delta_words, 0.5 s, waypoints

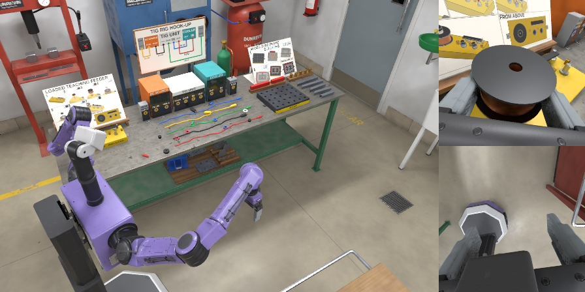R 121 1075 840, 0 100 0, 63 0 -77, 94. L -825 1237 1527, 25 30 92, 97 0 -26, 80. Base. Camera 2197, 0 65 76, 100 0 0

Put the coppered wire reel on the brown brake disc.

R right 1 near 1 L down 36 tipaway 0 close 10 B500500500
